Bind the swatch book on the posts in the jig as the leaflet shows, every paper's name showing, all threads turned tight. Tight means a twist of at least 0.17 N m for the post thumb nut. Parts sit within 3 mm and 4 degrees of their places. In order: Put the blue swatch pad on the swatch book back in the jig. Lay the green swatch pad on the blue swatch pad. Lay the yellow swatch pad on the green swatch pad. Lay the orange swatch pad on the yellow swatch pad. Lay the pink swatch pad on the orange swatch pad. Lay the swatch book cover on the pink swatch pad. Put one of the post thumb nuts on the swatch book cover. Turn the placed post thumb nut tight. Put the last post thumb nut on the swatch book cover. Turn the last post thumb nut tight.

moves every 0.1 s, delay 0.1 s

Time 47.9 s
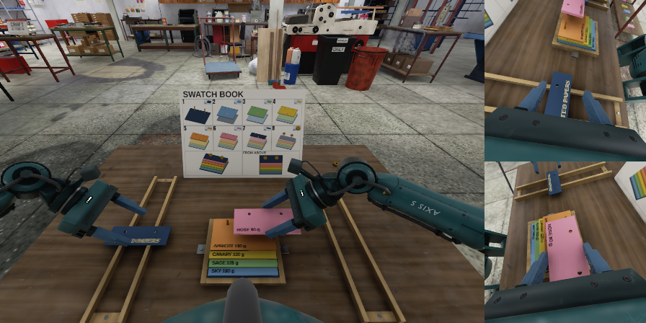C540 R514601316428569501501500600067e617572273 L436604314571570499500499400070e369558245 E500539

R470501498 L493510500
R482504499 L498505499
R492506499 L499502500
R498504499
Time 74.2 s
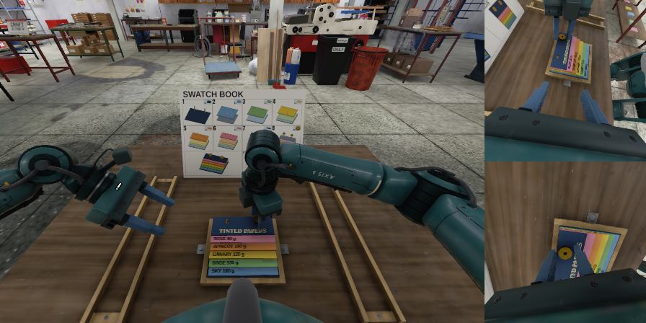C540 R512606319500600499535499406033e583565303 L460590312570571502502502400062e373565255 E500539

R500501500499451500500
R500501501499446500500
R501500501499445500500
R501500500499445500500
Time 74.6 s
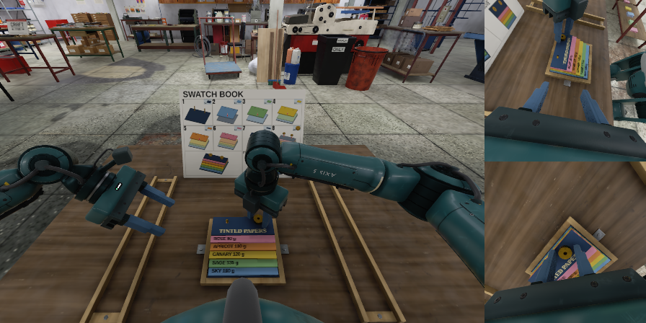C540 R512606319500600499585500447033e584562303 L460590312570571502502501400062e373565255 E500539

R500500500500445500500
R500500500500445500500
R500499500499446500500
R500500500499446500500
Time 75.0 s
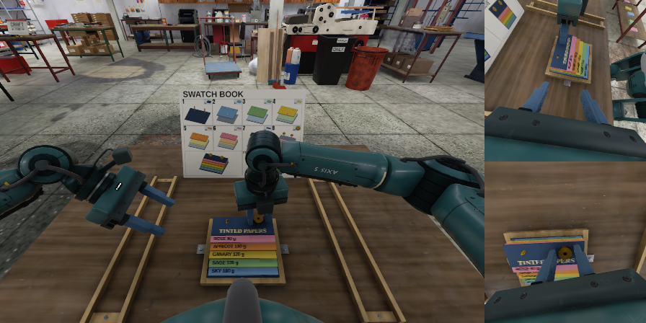C540 R512606319500600500596500528033e584559304 L460590311570571502502501400062e373565255 E500539

R500500500500445500500
R500500500500445500500
R500500500499445500500
R500500500499445499500
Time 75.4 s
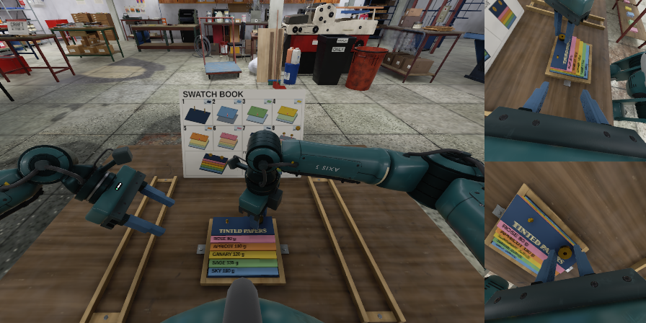C540 R512606319500600500545500590033e585556304 L460590311570571502502502400062e373565255 E500539

R500500500499445500500
R500500500499445500500
R500500500499445500500
R500500500499446500500
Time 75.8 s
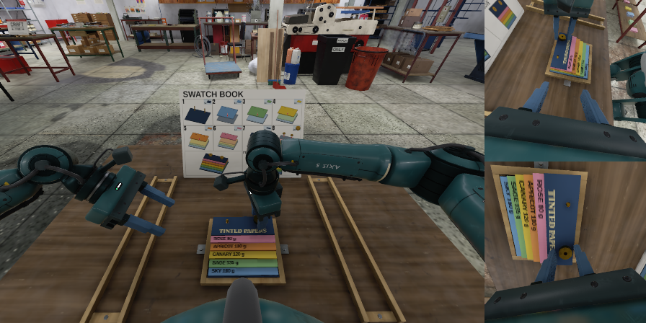C540 R512606319500600499463501593033e585554305 L460590311570571502502502400062e373565255 E500539

R500500500499446500500
R500500500500445500500
R500500500500445500500
R500500500499446499500
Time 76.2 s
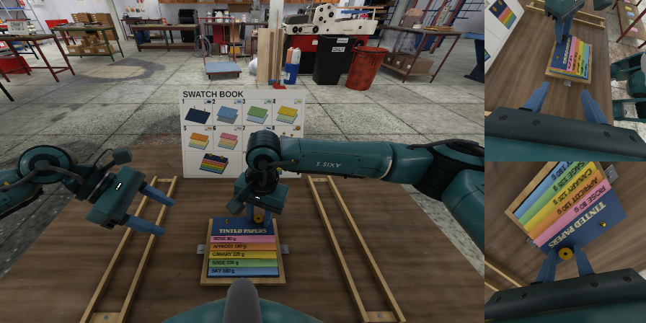C540 R512606319500600500406500535033e585552305 L460590312570571502502502400062e373565255 E500539

R500500500499446499500
R500500500499445500500
R501500500499445500500
R501500500499445500500
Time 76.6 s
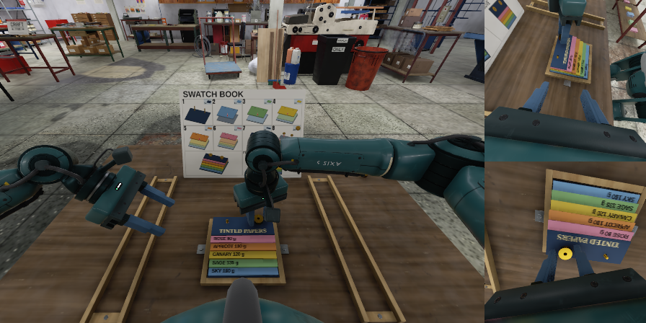C540 R512606319500600500411500455033e585550305 L460590311570571502502502400062e373565255 E500539

R500500500499458500500
R500500500500480500500
hold
hold
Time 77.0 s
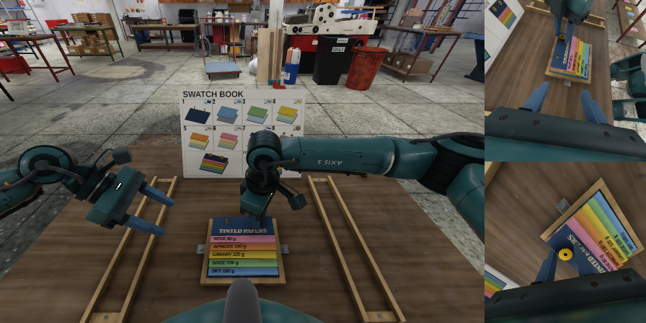C540 R512606319500600499451499413033e585549305 L460590312570571502502502400062e373565255 E500539

R500499501500500500479
hold
R499500500
hold
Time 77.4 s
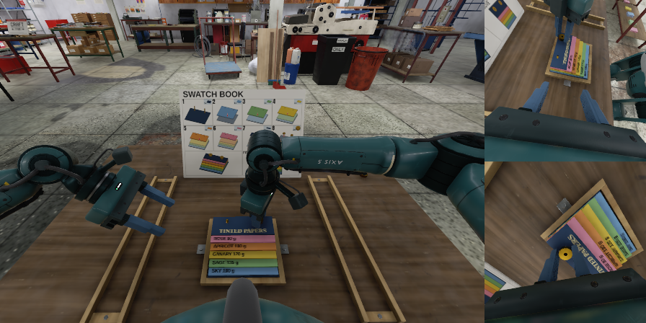C540 R512606319500600499452499412024e585549305 L460590311570571502502502400062e373565255 E500539

R500500500500513500500
R500500500501535500500
R500500500501550500500
R500500500501554500500
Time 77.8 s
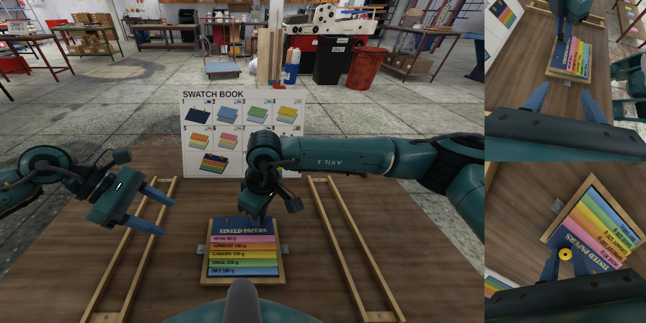C540 R512606319500600499432500427024e585549305 L460590311570571502502502400062e373565255 E500539

R500500501501555500500
R500500501501555500500
R500500501501555500500
R500500501501555500500
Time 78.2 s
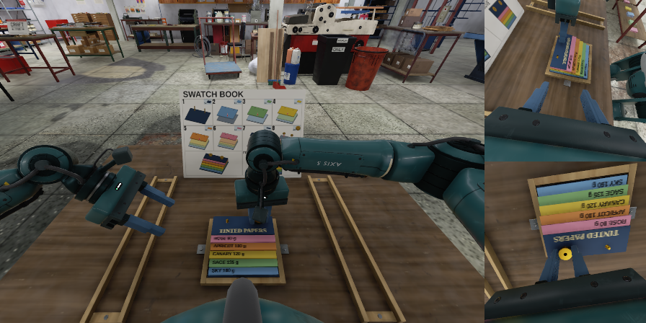C540 R512606319500600499400500500024e585551305 L460590312570571502502502400062e373565255 E500539

R501500501501555499500
R501500501502555499500
R501500500502554499500
R501500500501555500500
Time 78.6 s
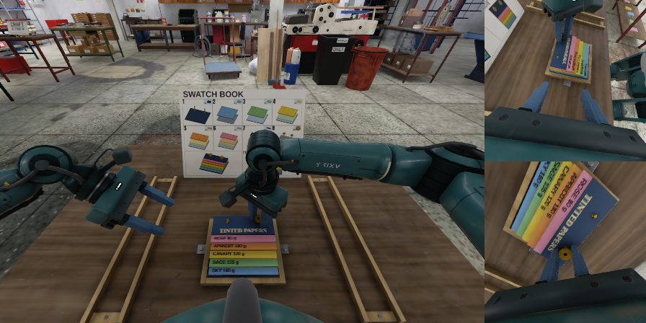C540 R512606319500600499433501574024e585553305 L460590312570571502502502400062e373565255 E500539

R501500500501555500500
R501500500501555500500
R501500500502555500500e501503499
R501500499502555500500
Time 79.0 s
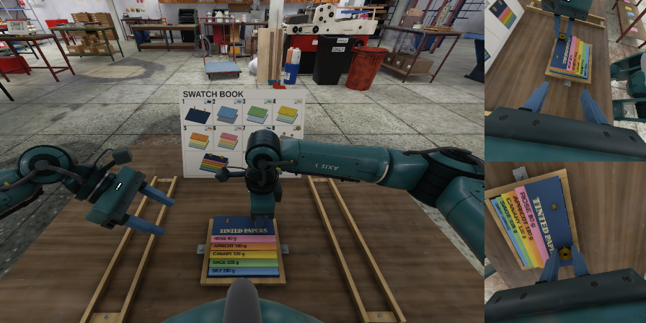C540 R512606319500600499510501599024e585556304 L460590311570571502502501400062e373565255 E500539

R501500499501554500500
R500500499501554499500
R500500499501555499500
R500500499501555500500
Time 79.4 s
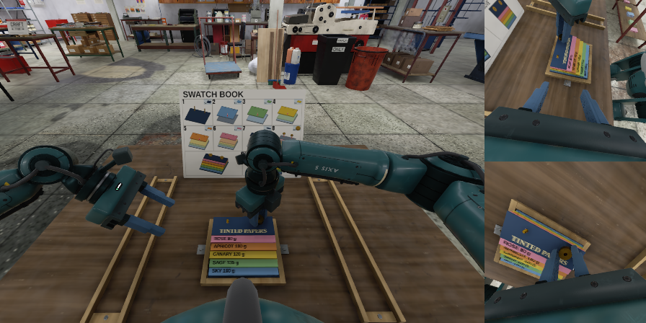C540 R512606319500600499580501559024e585558304 L460590311570571502502501400062e373565254 E500539

R500500499501554500500
R500500499501554500500
R499500499501555500500e498503500
R499500499501555500500
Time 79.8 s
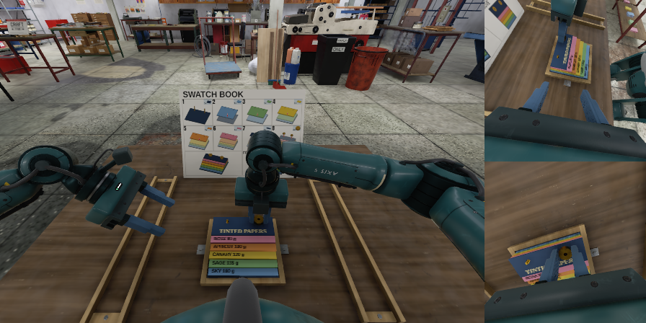C540 R512606319500600500598500481024e584562303 L460590311570571502502501400062e373565255 E500539

R499500500500555500500
R499500500500555500500
R500500500501542500500
R500500500501520500500
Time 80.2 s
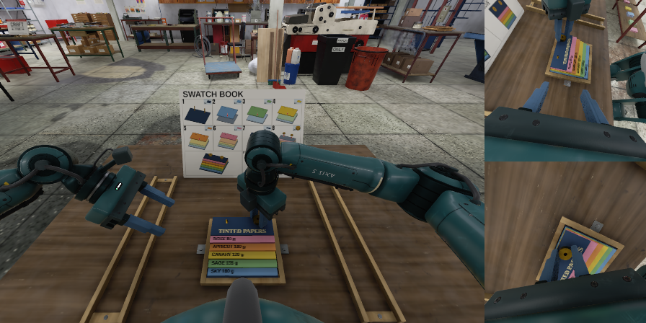C540 R512606319501600499551499414024e583564303 L460590311570571502502501400062e373565255 E500539

hold
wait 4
R500501500
hold
hold
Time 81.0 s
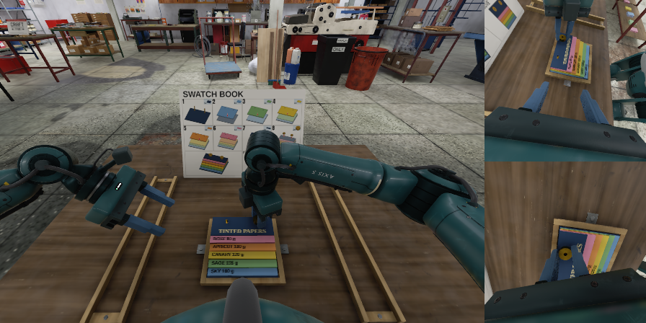C540 R512606319501600499535499406024e583565303 L460590311570571502502502400062e373565255 E500539

R500501500500500501510
R500501500500500500509
R500500500501500500500
hold
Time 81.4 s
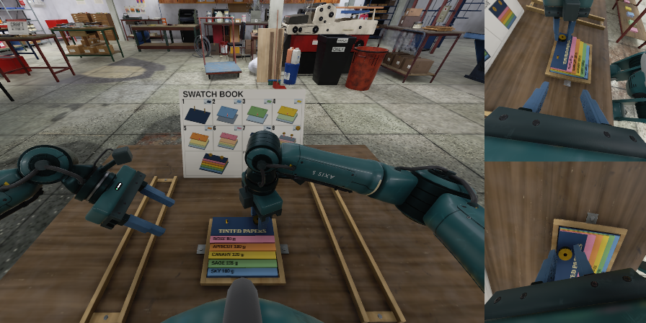C540 R512606319501600499535499406033e583565303 L460590311570571502502501400062e373565255 E500539

R500500500500488500500
R500500501499466500500
R500500501499450500500
R500500500500446500500
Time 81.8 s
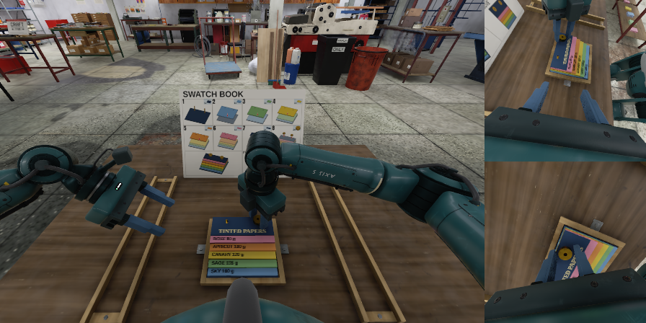C540 R512606319500600499564499423033e583564303 L460590312570571502502501400062e373565255 E500539

R500500499500445500500
R500500500499445500500
R501500501499445500500
R500500501499445500500
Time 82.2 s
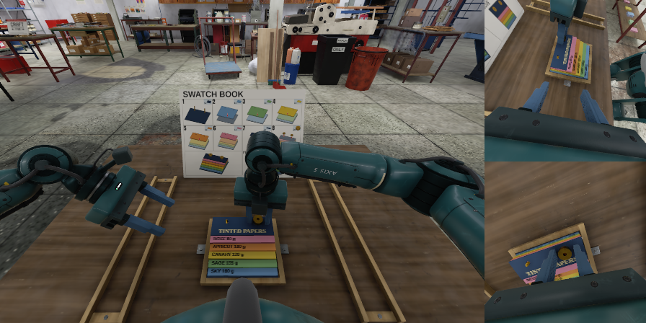C540 R512606319500600499600500497033e584560304 L460590312570571502502502400062e373565255 E500539

R500500500500445500500
R500500499500445500500
R500500500499446500500
R500500500499446499500
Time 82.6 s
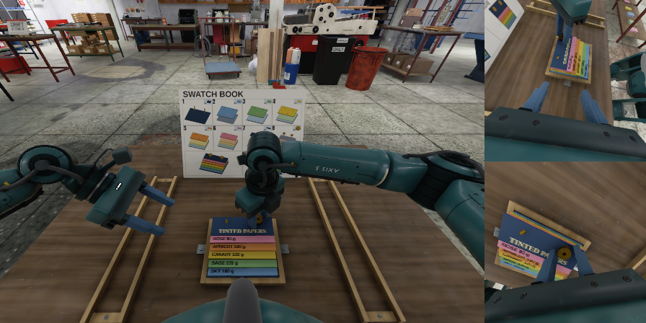C540 R512606319500600500570500572033e585557304 L460590311570571502502502400062e373565255 E500539

R500500500499445500500
R500500500499445500500
R500500500500446500500
R500500500499446500500
